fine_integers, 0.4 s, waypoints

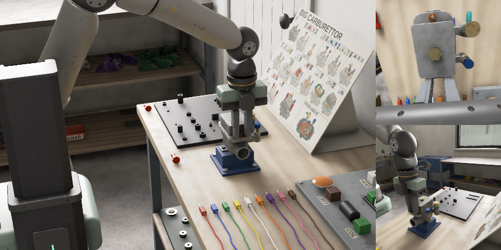R -12 -476 966, 0 0 -100, 0 -100 0, 17. Camera -1285 -23 1649, 87 -22 -44, -26 -96 -3
-1192,-47589,96554,31414,39,62,1746

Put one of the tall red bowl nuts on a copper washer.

-826,-47066,100326,31357,36,554,1746
